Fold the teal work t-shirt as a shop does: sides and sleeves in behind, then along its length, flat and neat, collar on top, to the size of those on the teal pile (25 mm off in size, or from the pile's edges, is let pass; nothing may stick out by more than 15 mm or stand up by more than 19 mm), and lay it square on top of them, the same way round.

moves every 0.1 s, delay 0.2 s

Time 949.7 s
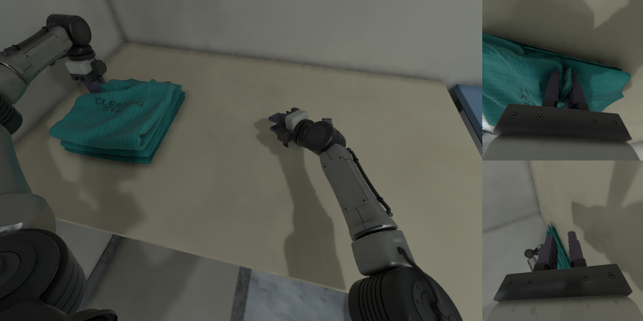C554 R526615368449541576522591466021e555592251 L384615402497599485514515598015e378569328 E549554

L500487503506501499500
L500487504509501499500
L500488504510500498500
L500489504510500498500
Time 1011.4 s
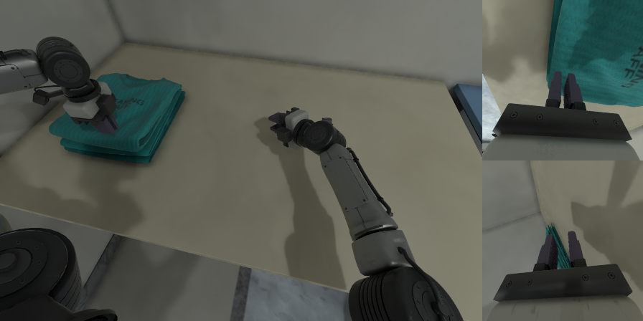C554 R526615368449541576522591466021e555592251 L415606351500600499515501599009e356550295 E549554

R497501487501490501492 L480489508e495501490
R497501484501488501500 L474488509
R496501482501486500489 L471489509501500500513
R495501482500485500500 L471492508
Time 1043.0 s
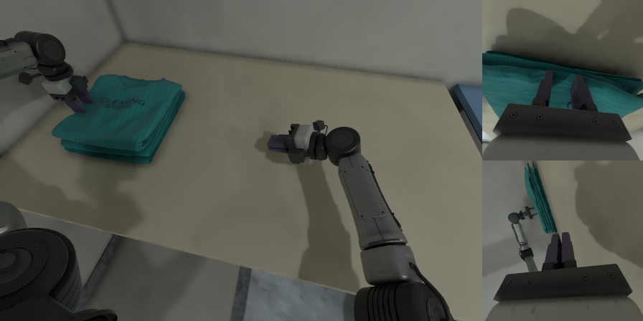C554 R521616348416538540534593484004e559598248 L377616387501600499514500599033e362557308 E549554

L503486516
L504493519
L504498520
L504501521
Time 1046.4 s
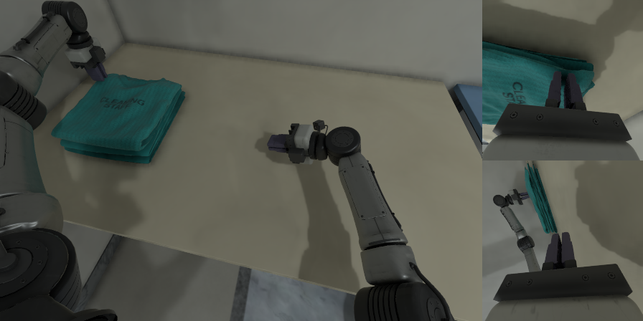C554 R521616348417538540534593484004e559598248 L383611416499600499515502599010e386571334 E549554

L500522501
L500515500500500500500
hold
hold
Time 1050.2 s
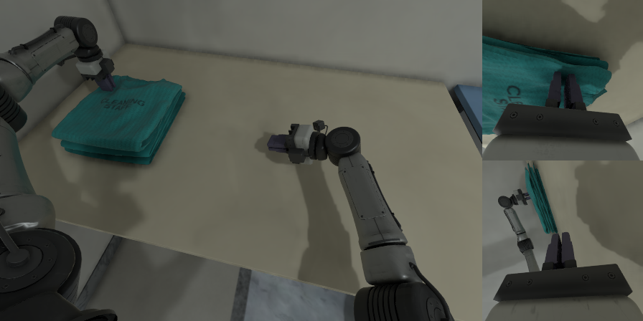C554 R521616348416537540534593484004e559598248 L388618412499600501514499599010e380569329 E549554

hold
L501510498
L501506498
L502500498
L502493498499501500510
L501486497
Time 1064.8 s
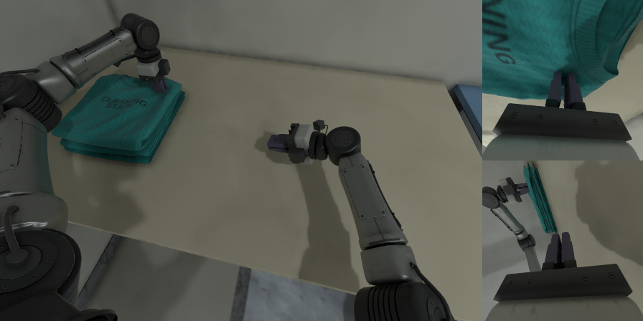C554 R521616348416538540534593484004e559598248 L435617405500600500515500599009e390575337 E549554

hold
hold
hold
hold
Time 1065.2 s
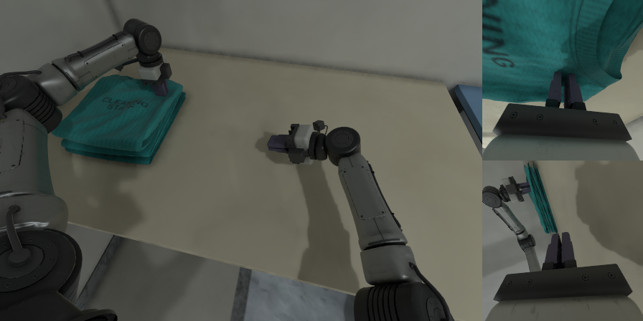C554 R521616348416538540534593484004e559598248 L435618405500600500514500599009e390576336 E549554

L501513498500500500500
hold
L501514499
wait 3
L501513498
hold
hold
L501509499
L501504498
L501497498
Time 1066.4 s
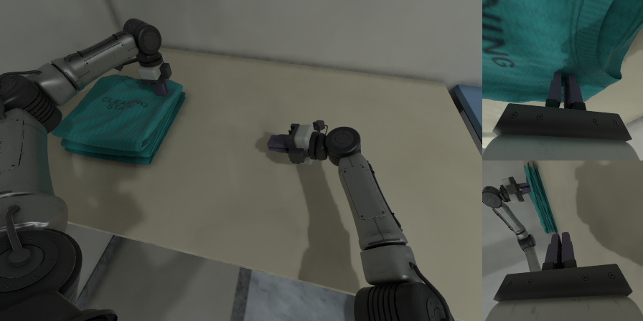C554 R521616348416537540534593484004e559598248 L435618405499600500514500599009e390575336 E549554

L500488498500501499515
L499481497
L496477496500500500536
L492477495500500500500
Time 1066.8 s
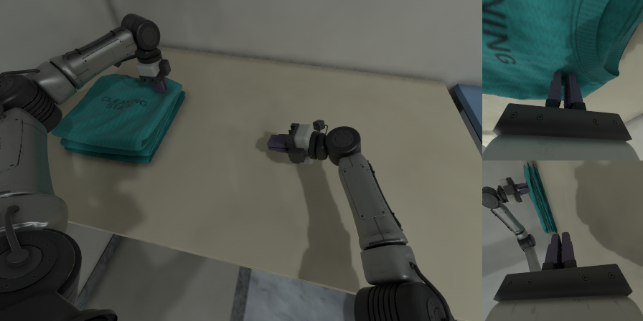C554 R521616348416538540534593484004e559598248 L435614405500600500515500599009e390575337 E549554

L488477494500500500540
L484479491500500500540
L482481489500500500540
L481483488499500500540
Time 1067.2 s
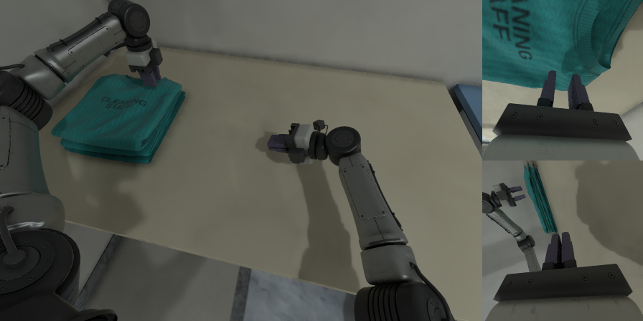C554 R521616348416538540534593484004e559598248 L431605402500600500515500599029e387572335 E549554

L482486489499500500540
L485490492500500500539
L489494494
L494498497
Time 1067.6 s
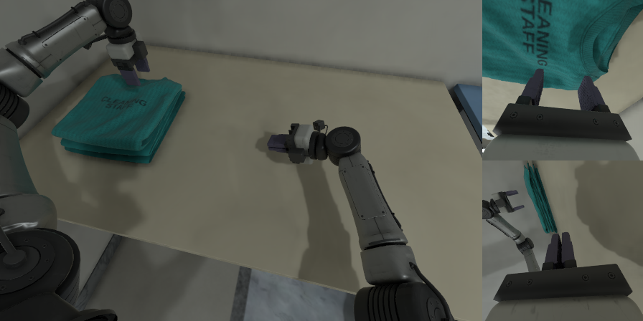C554 R521616348416538540534593484004e559598248 L423598398500600500515500599065e381568331 E549554

L498500499
hold
hold
L496498500
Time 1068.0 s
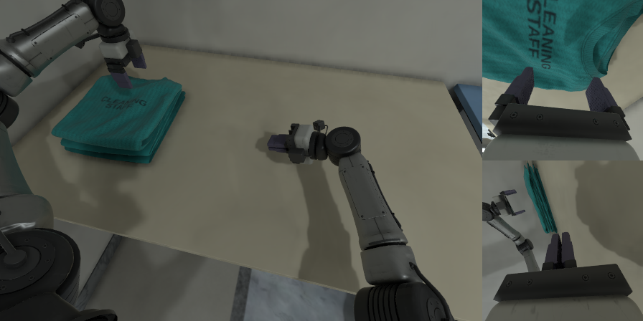C554 R521616348416538540534593484004e559598248 L421597397500600500515500599090e379566328 E549554

L491495500
L485492501
L481490502
L476487502
L473485501
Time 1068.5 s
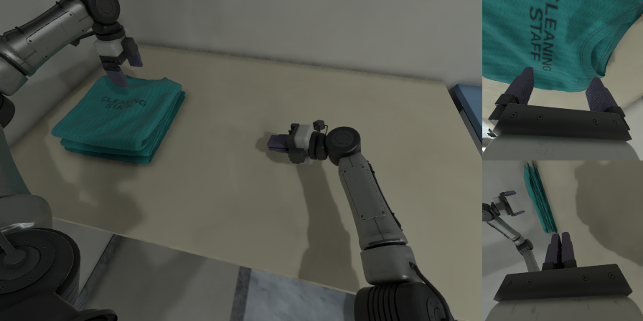C554 R521616348416538540534593484004e559598248 L418595397500600500515500599090e378565327 E549554

L471485501
L472486502
L474487502
L478488501
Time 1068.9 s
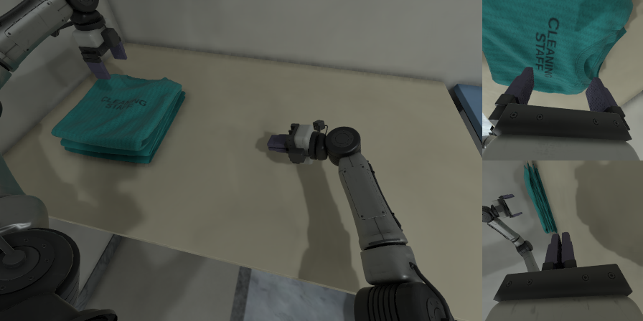C554 R521616348416538540534593484004e559598248 L407590398500600500515500599090e375562325 E549554

L483491501
L488494500
L494497500
hold
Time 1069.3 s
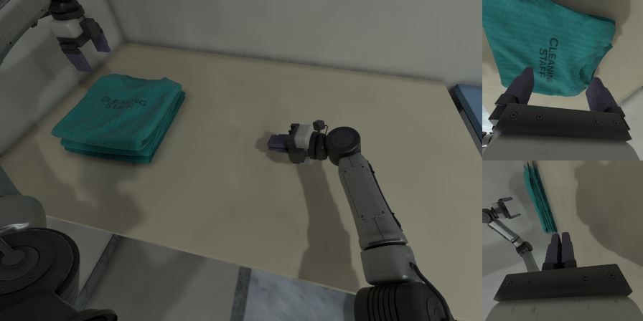C554 R521616348416538540534593484004e559598248 L398585398500600500515500599090e374561323 E549554

hold
hold
L500500495
L498500488
L496500480
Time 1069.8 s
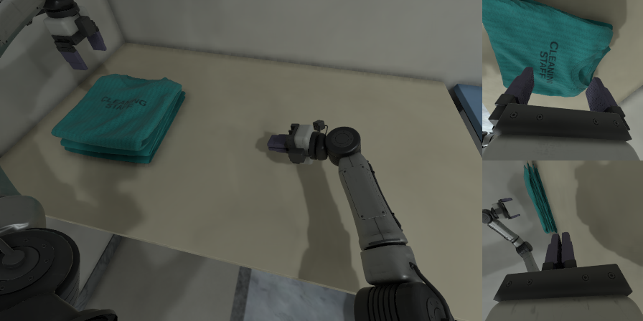C554 R521616348416538540534593484004e559598248 L396584398500600500515500599090e374561323 E549554

L495500473e482491478
L495500467
L495500464499500499500
L494500465
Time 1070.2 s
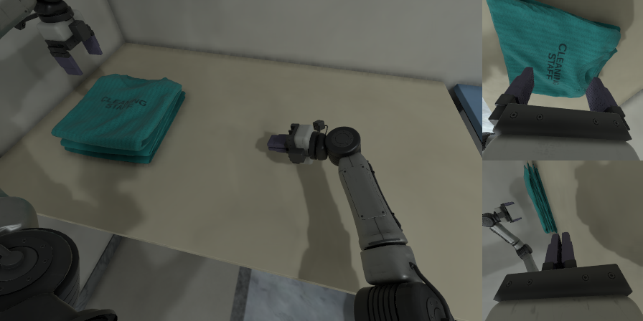C554 R521616348416538540534593484004e559598248 L395584391499600500515500599090e368557316 E549554

L495501469
L496500477
L498500484
L499500492
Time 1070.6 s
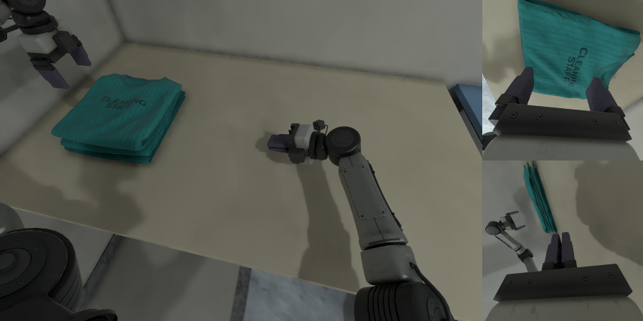C554 R521616348416538540534593484004e559598248 L393584377500600500515500599090e360553304 E549554

hold
hold
hold
L504502497500500500496
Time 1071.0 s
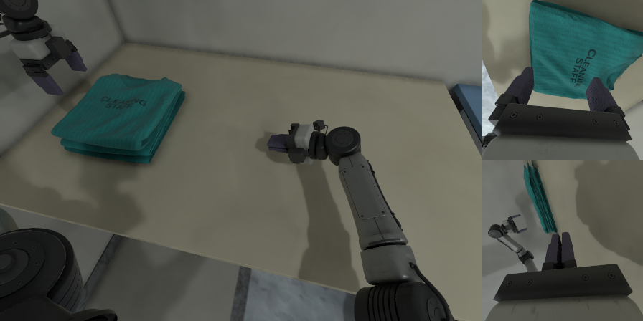C554 R521616348416538540534593484004e559598248 L392584372500600499515501599090e358552300 E549554

L508505492500500500486
L513509487
L517512483500500500473
L522514480
L525516478500500500472
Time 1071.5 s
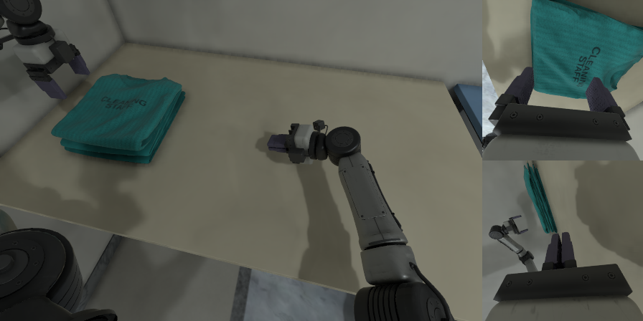C554 R521616348416538540534593484004e559598248 L395586370500600500515500599088e357552298 E549554

L527517478
L528518479500500500478
L528518479
L528518480500500499480
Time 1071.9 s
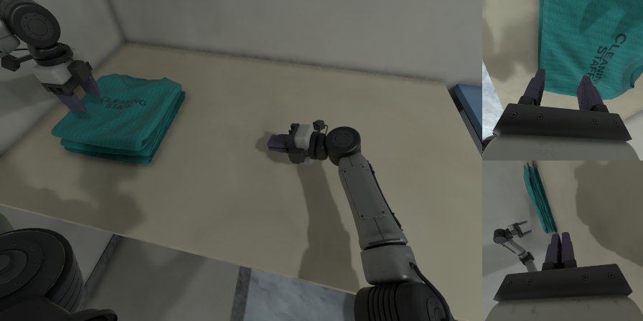C554 R521616348416538540534593484004e559598248 L405592361500600500515500599052e356552296 E549554

L528518481e502505506
L528518482500500500481e503505509
L526516484e504505511
L523514486500500500494
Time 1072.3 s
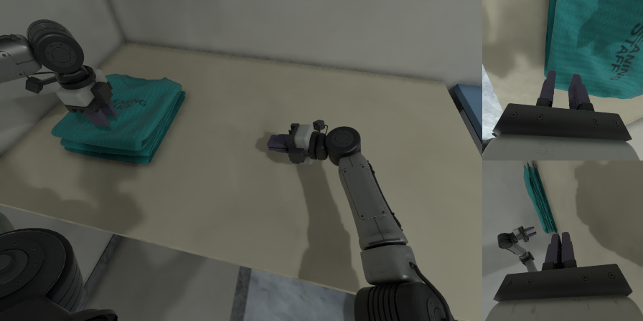C554 R521616348416538540534593484004e559598248 L417600352500600500515500599023e357552297 E549554

L518512490
L512508493
L506504496
hold
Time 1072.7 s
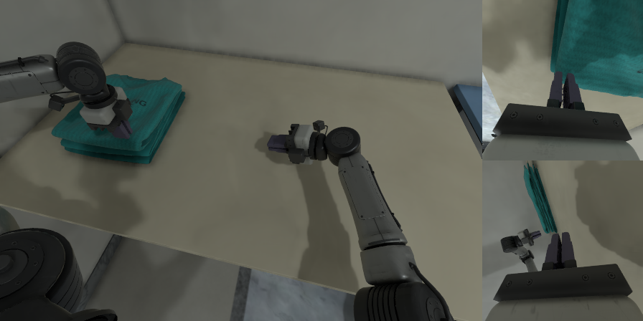C554 R521617348416538540534593484004e559598248 L426607346500600500515500599007e358554301 E549554

hold
hold
L501506500
L502513500
L502517500
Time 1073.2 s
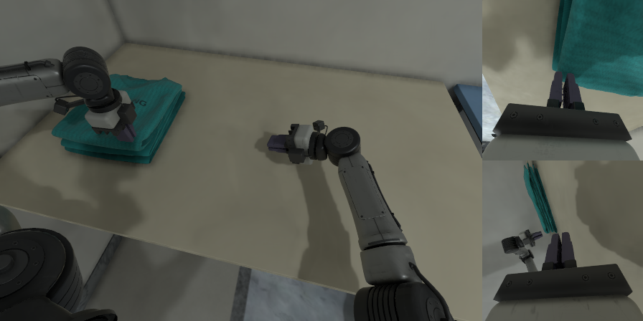C554 R521617348416538540534593484004e559598248 L428608345500600500515500599007e359554302 E549554

L501517500
L500517500
L499516499
L500511499
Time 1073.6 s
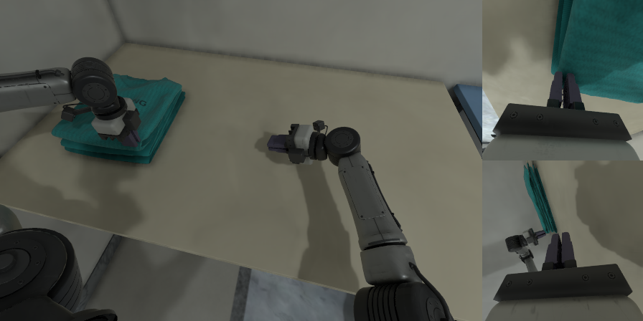C554 R521617348416538540534593484004e559598248 L428614346500600500515500599007e360555303 E549554

L500504500499500500497
hold
hold
hold
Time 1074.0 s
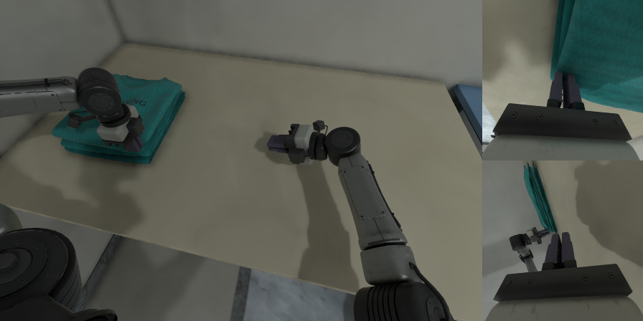C554 R521617348416538540534593484004e559598248 L428618345500600500515500599007e360555304 E549554

L500501499500500500508
hold
hold
hold
hold
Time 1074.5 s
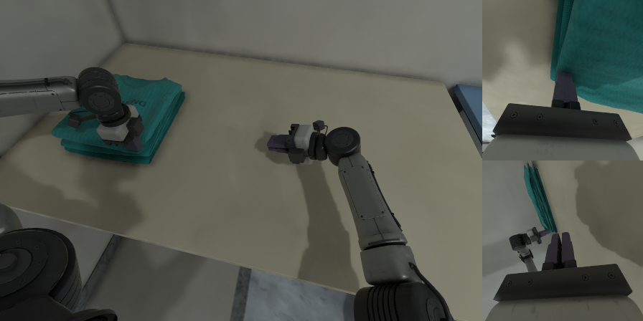C554 R521617348416538540534593484004e559598248 L428618345500600500515500599000e360555304 E549554

L500502500
hold
L500502500
L500502500
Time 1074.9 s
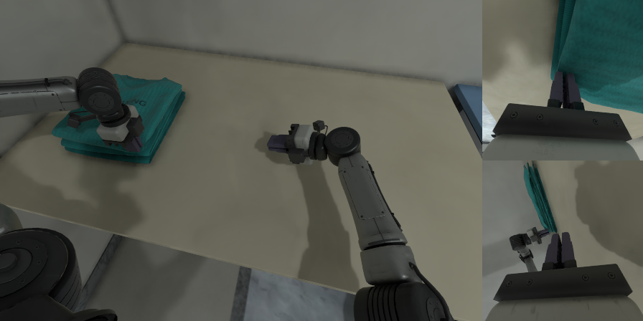C554 R521617348416538540534593484004e559598248 L428618345500600500515500599006e360555304 E549554

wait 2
L501502500
L502502500
L503502500
L504503500
L504503499
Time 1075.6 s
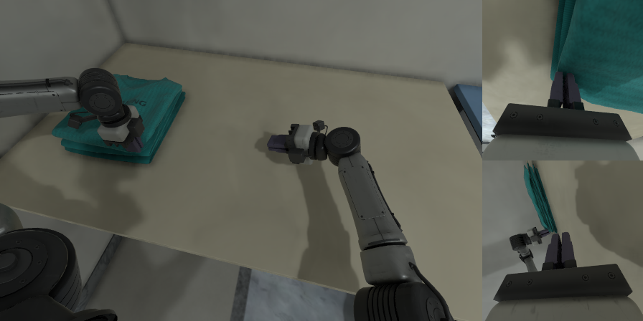C554 R521617348416538540534593484004e559598248 L429618345500600500515500599006e360555304 E549554

L504502499
L505503499
L505503499
L505503499500500499500
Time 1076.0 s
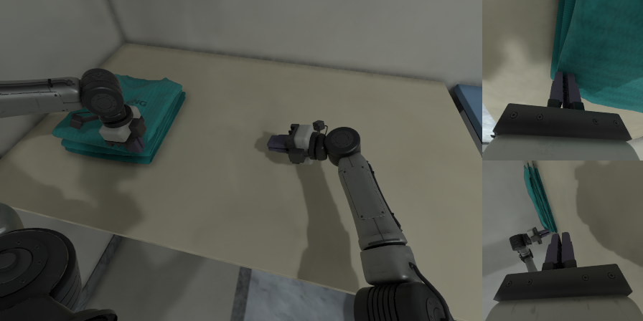C554 R521617348416538540534593484004e559598248 L430618345500600500515500599006e361555305 E549554

L505503499
L505503499
L506503499
hold
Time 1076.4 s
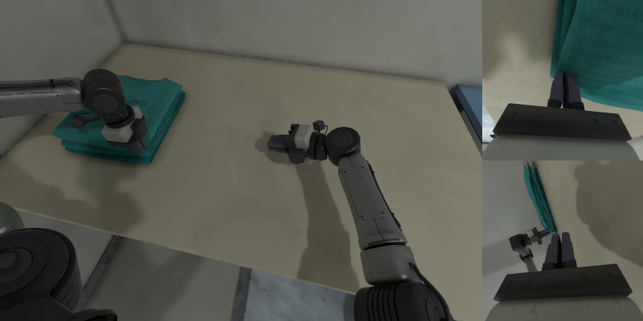C554 R521617348416538540534593484004e559598248 L431619345500600500514500599006e361555306 E549554

L504503499
hold
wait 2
L502506499
L502508499
